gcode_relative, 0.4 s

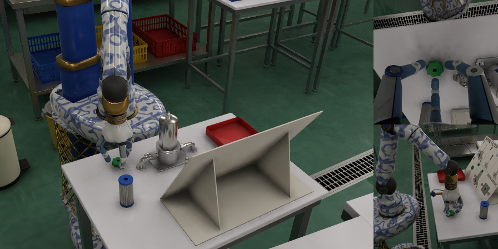R 346 -219 27, -1 0 -100, 78 63 0, 45, tips 0 -32 147, 26 15 146, -26 14 146. Camera 1206 -857 887, -56 61 -56, 72 69 4

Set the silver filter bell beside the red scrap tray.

G91 G1 X4.6 Y6.1 Z67.2 A0.0 B0.0 C0.0 S71.3
M100 (thumb) 0.0 -9.3 0.0
M100 (index) 9.4 5.1 -0.1
M100 (middle) -8.8 6.0 0.2
